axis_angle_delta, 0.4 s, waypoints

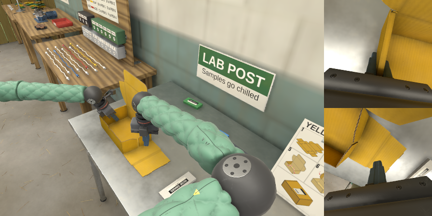R 730 -19 99, 0 0 -100, 55 -84 0, 0. L 816 297 23, 43 -10 -90, -24 -97 -1, 9. Base. Camera 244 -524 787, 62 53 -59, 64 -77 -1

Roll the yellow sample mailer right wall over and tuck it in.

right position: -0.9 -3.3 -0.8; rotation: -0.01 0.00 -1.00 17.9; gripper: 0.0
left position: 0.5 -0.1 -1.4; rotation: -0.28 -0.96 0.03 2.9; gripper: 0.7
base: 0.0 0.0 0.0
